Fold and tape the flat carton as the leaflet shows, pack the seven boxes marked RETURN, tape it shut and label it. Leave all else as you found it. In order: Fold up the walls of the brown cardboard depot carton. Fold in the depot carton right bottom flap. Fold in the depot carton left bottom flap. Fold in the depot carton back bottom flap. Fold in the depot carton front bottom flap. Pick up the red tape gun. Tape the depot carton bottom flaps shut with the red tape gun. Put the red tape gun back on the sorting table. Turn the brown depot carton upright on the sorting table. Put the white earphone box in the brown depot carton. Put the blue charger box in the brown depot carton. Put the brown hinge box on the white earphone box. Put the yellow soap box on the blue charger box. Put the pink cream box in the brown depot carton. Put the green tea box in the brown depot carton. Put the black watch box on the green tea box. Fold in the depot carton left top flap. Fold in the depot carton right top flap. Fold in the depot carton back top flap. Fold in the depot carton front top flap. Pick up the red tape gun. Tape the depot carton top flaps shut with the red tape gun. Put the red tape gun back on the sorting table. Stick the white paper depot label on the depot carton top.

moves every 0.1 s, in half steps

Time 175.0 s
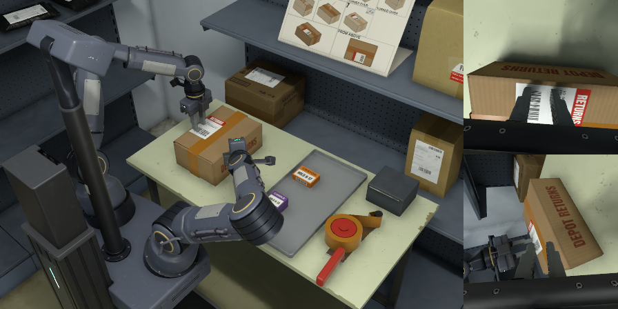C541 R488761559488542590506591458016e501705435 L457777608500600500565501576028e386689591

L497512500
L497514500
hold
hold
L497494500
L494474502
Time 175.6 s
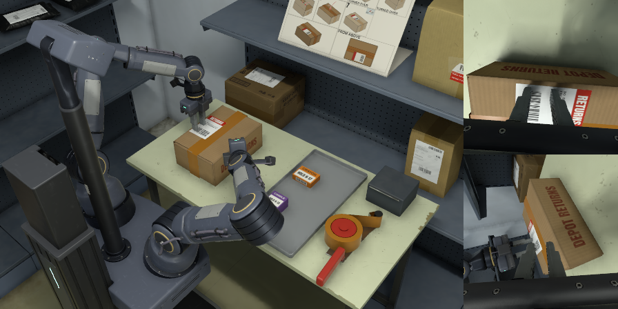C541 R488762559488542590506591458016e501705435 L457776608499600499565501576028e386689591

L482456510
L468450521
L451450535
L439452543
L432452547
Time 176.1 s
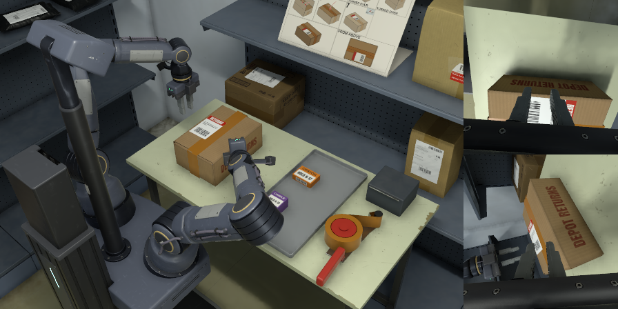C541 R488761559488542590506591458016e501705435 L445763617500600499565501576028e377686587

L436456543
L462472526
L487490509
hold
hold
